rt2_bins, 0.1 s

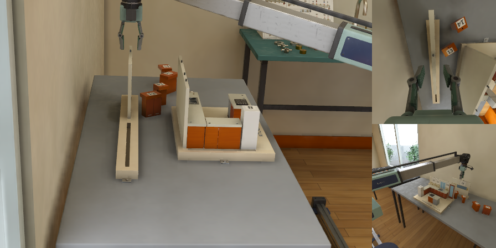R 928 -406 217, 0 0 -100, -100 -1 0, 44. Camera 896 1551 717, -8 -93 -37, -100 6 5

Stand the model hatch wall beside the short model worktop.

0 128 128 119 128 128 128 139
